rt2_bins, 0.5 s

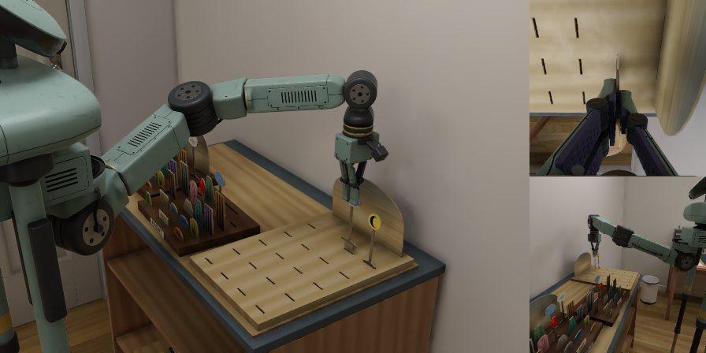R 792 -202 173, 0 0 -100, 99 -16 0, 2. Base. Camera -196 -957 784, 62 66 -42, 73 -68 1

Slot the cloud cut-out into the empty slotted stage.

0 118 149 137 128 128 126 255 128 128 128
